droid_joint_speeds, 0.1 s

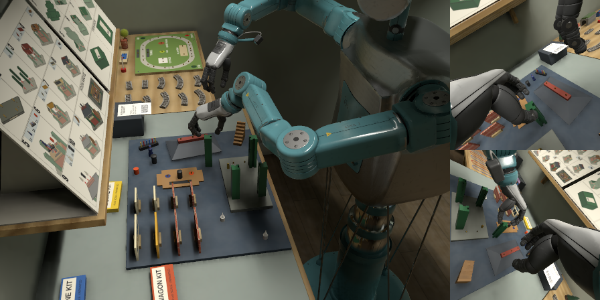R joints 113 74 -104 118 92 -49 4, 469 -268 213, 4 3 -100, 77 64 5, 35, tips 15 22 124, 21 71 125, 4 72 125. L joints 80 1 -82 86 36 -74 85, 517 -135 139, 3 -26 -96, -99 11 -6, 40, tips 15 -19 124, 21 -74 125, 4 -74 125. Torso joints 328. Base. Camera 634 1006 915, -12 -79 -60, -99 15 -1

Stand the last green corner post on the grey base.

[0.00, 0.00, 0.00, 0.00, 0.00, 0.00, 0.00, 0.63, 0.000, 0.000, 0.000, 0.000, 0.000, 0.000, 0.000, 0.000, 0.000, -0.13, 0.03, -0.07, -0.05, -0.11, 0.15, -0.02, 0.58, 0.000, 0.000, 0.000, 0.000, 0.000, 0.000, 0.000, 0.000, 0.000, 0.000, 0.000, 0.000, 0.00]
